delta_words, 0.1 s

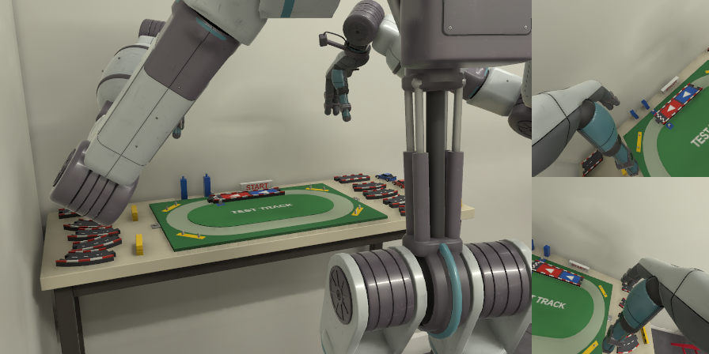R 192 158 1310, 0 100 0, -15 0 99, 119, tips 21 -14 152, 30 130 154, 6 130 155. L -236 190 1273, 0 100 0, 15 0 -99, 119, tips 21 13 152, 30 -130 154, 6 -130 154. Base. Camera 418, 0 25 97, 100 1 0

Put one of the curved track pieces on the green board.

R right 1 L right 1 tipaway 0 B515469519
